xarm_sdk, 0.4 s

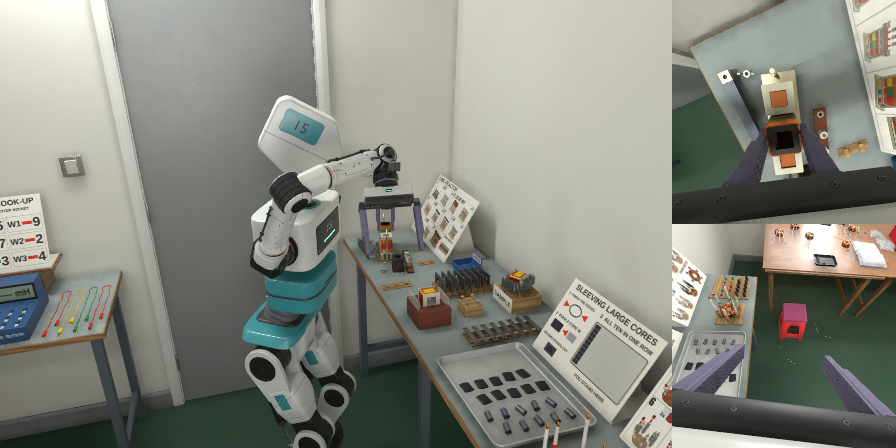R 429 -257 466, 27 -58 -77, -91 -42 0, 128. L 167 641 127, 0 0 -100, 94 33 0, 49. Base. Camera 728 -1478 1060, -33 86 -38, 94 33 -5
right.set_servo_cartesian([429.1, -256.7, 466.4, 179.9, -40.0, -64.9])
right.set_gripper_position(850)
left.set_servo_cartesian([166.7, 640.8, 127.2, -179.8, 0.2, 109.2])
left.set_gripper_position(324)
base.move(0.0, 0.0, 0.0)

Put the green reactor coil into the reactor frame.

right.set_servo_cartesian([429.0, -257.3, 466.3, 179.9, -40.0, -64.9])
left.set_servo_cartesian([166.4, 640.2, 91.2, -179.8, 0.1, 109.2])
left.set_gripper_position(257)
